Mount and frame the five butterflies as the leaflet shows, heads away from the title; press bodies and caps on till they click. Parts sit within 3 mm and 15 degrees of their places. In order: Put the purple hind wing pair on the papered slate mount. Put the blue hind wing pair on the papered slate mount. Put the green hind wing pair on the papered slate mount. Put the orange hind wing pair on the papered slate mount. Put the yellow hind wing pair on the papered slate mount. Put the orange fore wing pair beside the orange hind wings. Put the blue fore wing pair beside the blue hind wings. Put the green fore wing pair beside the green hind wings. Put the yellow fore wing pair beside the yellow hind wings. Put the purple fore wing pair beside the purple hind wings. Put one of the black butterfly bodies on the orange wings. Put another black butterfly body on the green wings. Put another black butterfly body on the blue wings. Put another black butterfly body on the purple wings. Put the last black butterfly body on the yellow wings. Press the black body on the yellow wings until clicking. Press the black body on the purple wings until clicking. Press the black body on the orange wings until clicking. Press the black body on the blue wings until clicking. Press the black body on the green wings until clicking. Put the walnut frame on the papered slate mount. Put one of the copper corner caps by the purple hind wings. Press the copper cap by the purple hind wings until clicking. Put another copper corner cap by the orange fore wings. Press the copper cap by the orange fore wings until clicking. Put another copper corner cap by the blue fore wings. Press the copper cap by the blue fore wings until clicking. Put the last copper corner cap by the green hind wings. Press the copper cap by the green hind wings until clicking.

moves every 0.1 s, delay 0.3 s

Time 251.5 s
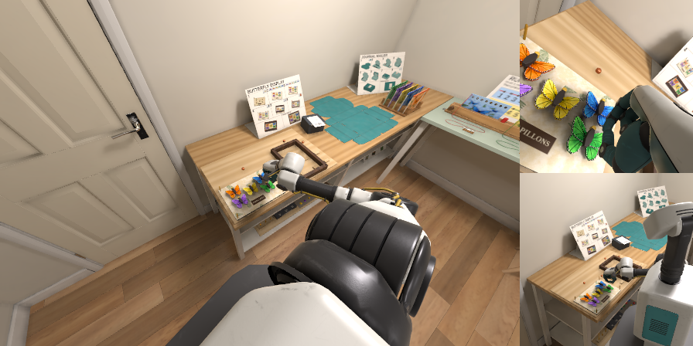C549 R508664383498600503445496584000t515540606i519550607m507546560r490544554l477543549e578601304 E454549

Rt499455517i502548514m499536560r500497506l501498503
Rt497458508i504541503m500563552r500497508l501498505
Rt500473500i505521497m501557526l501498506
Rt500488497i503507498
Rt500496499i502502499m501511499r500500502
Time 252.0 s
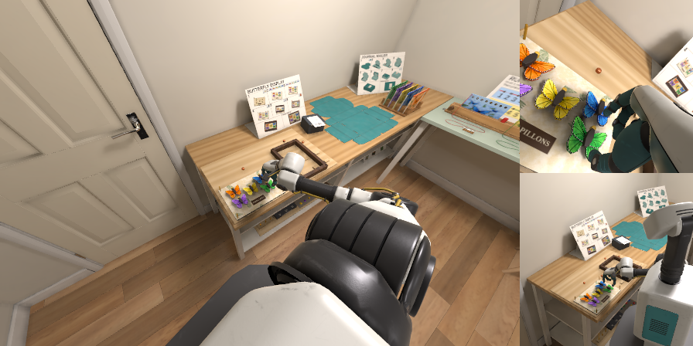C549 R508664383498600503445497584055t516506626i519593627m504559613r490542558l478541551e578601304 E454549

Rr500500502l500500502
Rr500500502
Rt500501500i500502499m500501500r500500502
R499498499t500512502i500490500m500488500l501500502
R499496499t500513502
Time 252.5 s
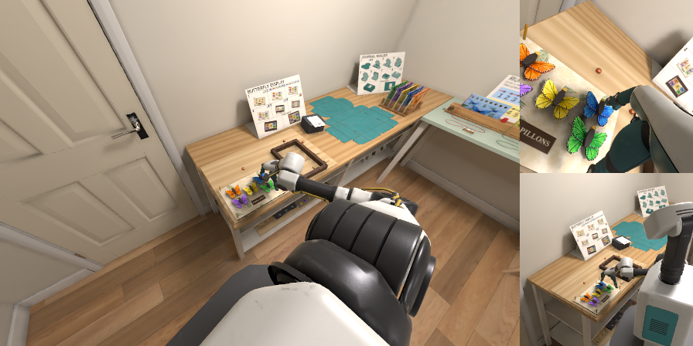C549 R508664383498600503445496584096t515487623i523603625m507606625r490541564l478539557e578601304 E454549

Rt500514501i500491499m500488500
Ri500491499m500488500
Ri500488500m500488500
R499498500t500503498i500487500m500488500
Rt500510500i500488500m500488500
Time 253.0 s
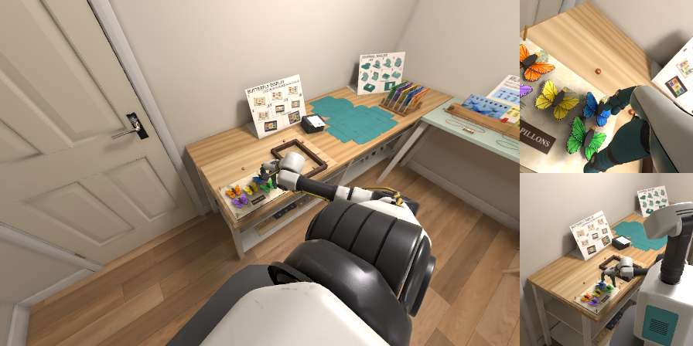C549 R508663383498600503445496584075t515502627i523592625m507593625r490541566l479539559e578600305 E454549

Rt500512500i500493500m500489500
Rt500512500i500495500m500495500
Rt500510500i500496500m500496500
Rt500503500m500497500
Rt501514497i500490498m499490497r500500498l500500498
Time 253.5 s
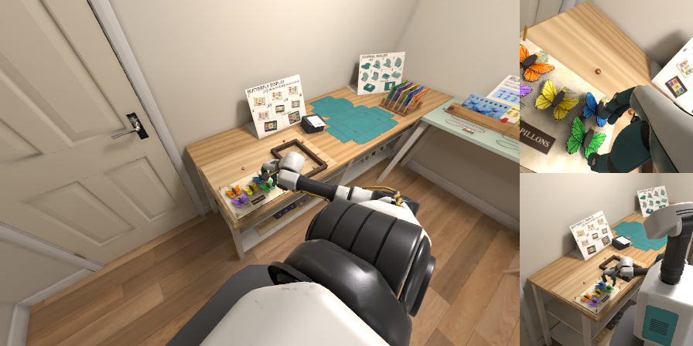C549 R508663383498600503445497584046t515513625i523574625m507574625r490541566l479539559e578600305 E454549

Rt500504499i500498499m500498499r500499500l500499500 B500498505
Rt501514497i500494499m500495498r500500498l500500499 B499491519
Rt499496502i500505502m500505502r500500501l500500501 B497481537
Ri500504501 B496474550
B496472554
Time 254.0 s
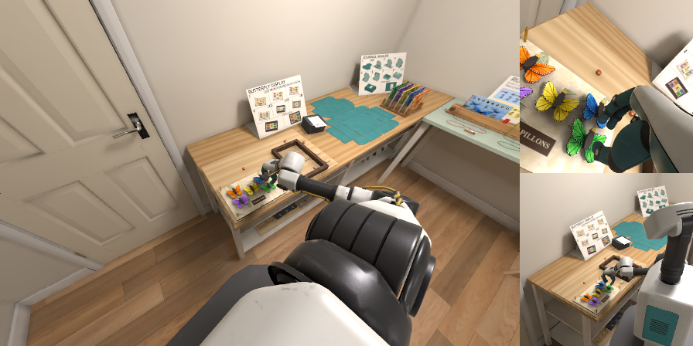C549 R508663384498600503445496584026t516526623i523567624m506567624r490540565l478539559e579600305 E454549

Rt500497500 B497475549
B498482537
B499492518
hold
hold
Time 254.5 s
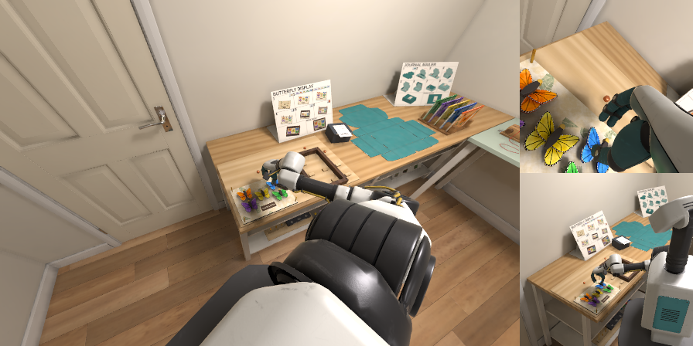C549 R508663383498600503445496584033t515523625i523571625m506571625r490540566l478539559e577600302 E454549

hold
hold
hold
hold
hold
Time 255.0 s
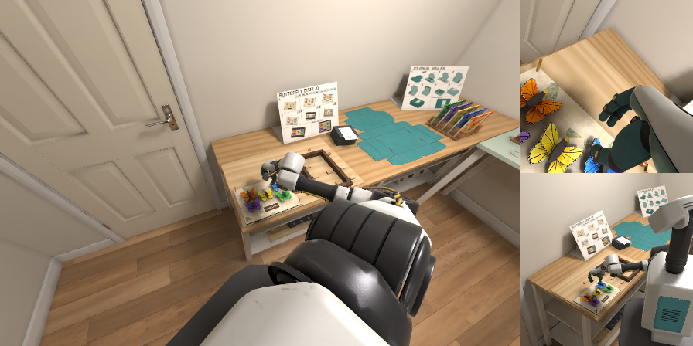C549 R508663384498600503445496583034t515522624i523571625m506571625r490540566l478539559e579600306 E454549

hold
hold
R499499499
R502499502500503500500
R506498506500508499500
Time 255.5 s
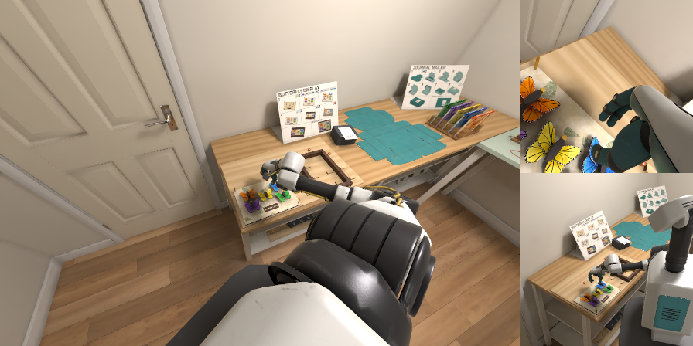C549 R508663383498600503445496584034t515522624i523571625m506571625r490540566l478539559e578600305 E454549

R511497511499515498500
R516496515499522498500
R521496517500527498500
R523496517501528497500
R524495517502528497500
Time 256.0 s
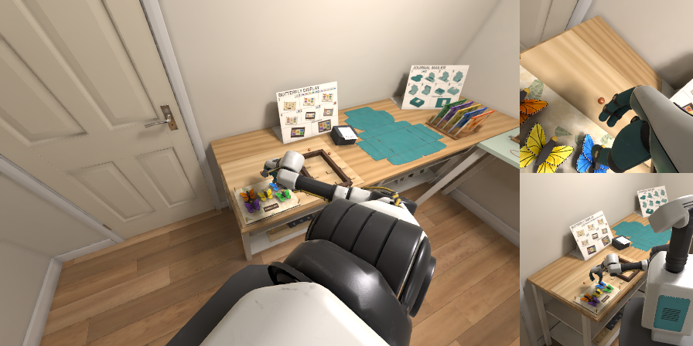C549 R512662387500600502458498591034t515522624i523571625m506571625r490540566l478539559e577601305 E454549

R525495516502529497500
R526495514503529497500
R525494512504529497500
R526494511505529497500
R526495510506528496500
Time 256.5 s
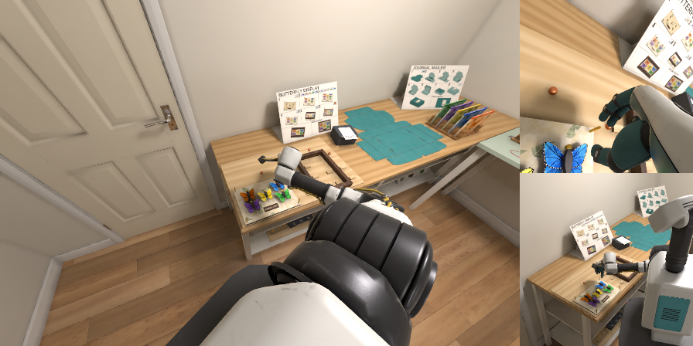C549 R525661395505600503507497600034t515522624i523571625m506571625r490540566l478539559e572605306 E454549

R526495509506528495500
R527496507507527494500
R527497506507527494500
R526500504508527493500
R526504502509527492500
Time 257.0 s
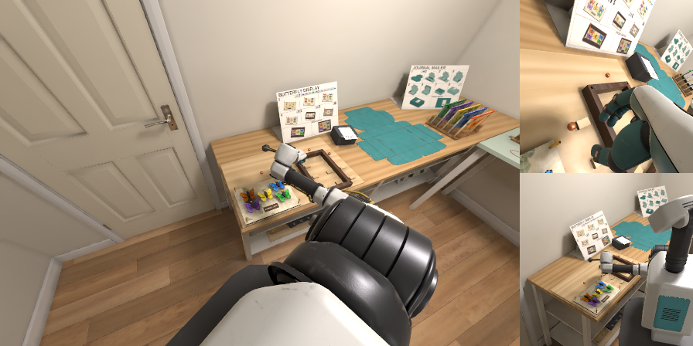C549 R539659401513599508554486583034t515522624i523571625m506571625r490540566l478539559e564610308 E454549

R525510499510525491500
R522514497510523491500
R517515495508519493500
R511512495505513495500
R505506496503506497500
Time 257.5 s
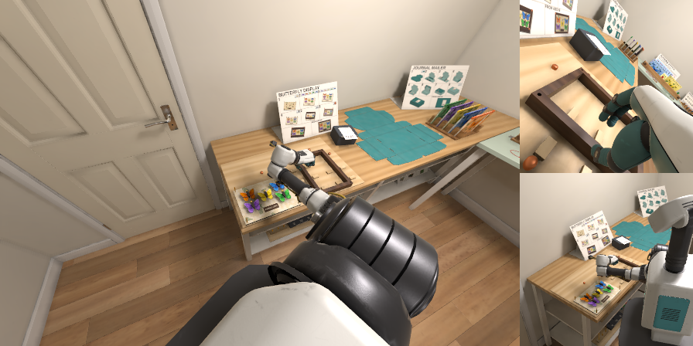C549 R554661403530594513582467547034t515522624i523571625m506571625r490540566l478539559e551616310 E454549

hold
hold
hold
hold
R498503500
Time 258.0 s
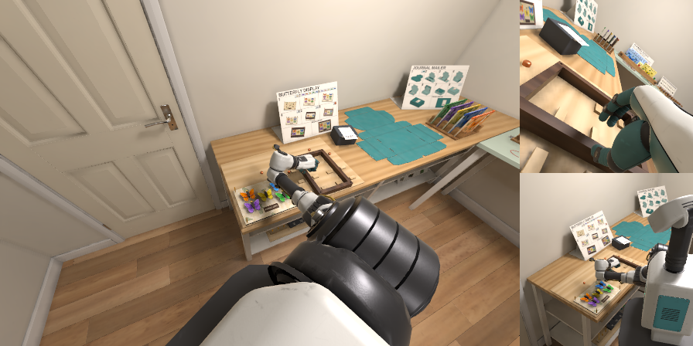C549 R558666402538591514586459531034t515522624i523571625m506571625r490540566l478539559e543618311 E454549

R497508501
R498513500
R499514499
R499514498
R499510499
R500506499
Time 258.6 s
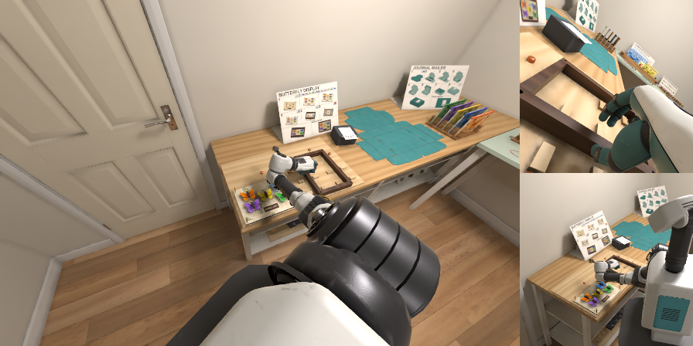C549 R557670402538591514586459531034t515522624i523571625m506571625r490540566l478539559e540618312 E454549

R500504499
hold
R499499499
hold
hold
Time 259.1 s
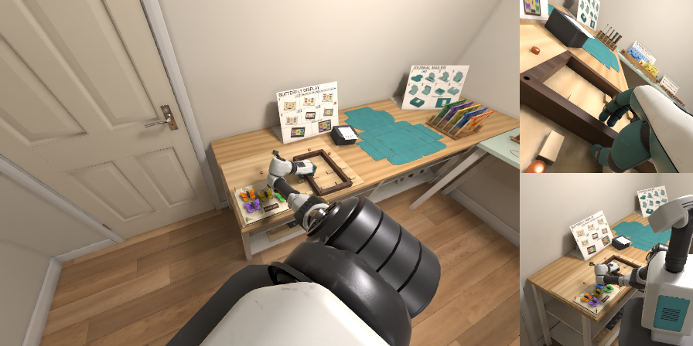C549 R557675402538591514586459531034t515522624i523571625m506571625r490540566l478539559e537618312 E454549

Rt500511500i500489500m500489500
hold
Rt500504499i500499499m500498499
Rt501513496i499495498m500494497r500500498l501500499
Rt503524490i498489496m500489494r500500497l501500497
Rt504532486i498483495m499484493
Rt504531486i498484494m499484492r500500497
